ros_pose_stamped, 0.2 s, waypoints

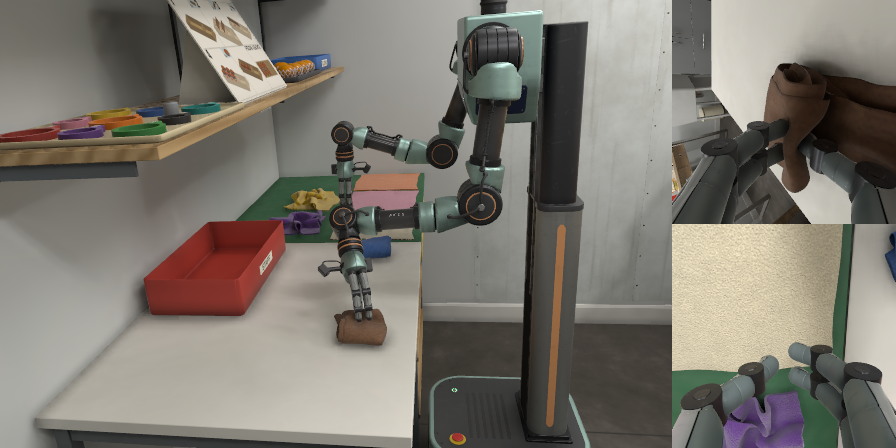R 485 -241 104, 0 0 -100, 1 100 0, 8, tips 0 -13 145, 12 12 147, -12 11 146. L 364 412 46, -22 71 -67, 20 -64 -74, 6, tips 0 19 145, 12 -3 147, -12 -4 146. Base. Camera 207 1479 630, 17 -93 -32, -98 -16 -7
right_pose: {position: {x: 0.4848, y: -0.2411, z: 0.1040}, orientation: {x: 0.006, y: 1.000, z: 0.000, w: 0.000}}
right_gripper: {position: 0.0076}
right_thumb: {thumb_x: 0.0000, thumb_y: -0.0130, thumb_z: 0.1455}
right_index: {index_x: 0.0115, index_y: 0.0120, index_z: 0.1470}
right_middle: {middle_x: -0.0115, middle_y: 0.0114, middle_z: 0.1463}
left_pose: {position: {x: 0.3637, y: 0.4121, z: 0.0460}, orientation: {x: -0.903, y: -0.140, z: 0.062, w: 0.402}}
left_gripper: {position: 0.0058}
left_thumb: {thumb_x: 0.0000, thumb_y: 0.0194, thumb_z: 0.1451}
left_index: {index_x: 0.0115, index_y: -0.0035, index_z: 0.1472}
left_middle: {middle_x: -0.0115, middle_y: -0.0037, middle_z: 0.1465}
base: {forward: 0.0000, left: 0.0000, turn_left: 0.000}

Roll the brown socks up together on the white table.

right_pose: {position: {x: 0.4848, y: -0.2409, z: 0.1040}, orientation: {x: 0.006, y: 1.000, z: 0.000, w: 0.001}}
right_gripper: {position: 0.0075}
right_thumb: {thumb_x: 0.0000, thumb_y: -0.0137, thumb_z: 0.1463}
right_index: {index_x: 0.0115, index_y: 0.0124, index_z: 0.1464}
right_middle: {middle_x: -0.0115, middle_y: 0.0110, middle_z: 0.1461}
left_pose: {position: {x: 0.3649, y: 0.4081, z: 0.0404}, orientation: {x: -0.898, y: -0.141, z: 0.061, w: 0.413}}
left_gripper: {position: 0.0000}
left_thumb: {thumb_x: 0.0000, thumb_y: 0.0108, thumb_z: 0.1423}
left_index: {index_x: 0.0115, index_y: 0.0043, index_z: 0.1438}
left_middle: {middle_x: -0.0115, middle_y: 0.0027, middle_z: 0.1440}
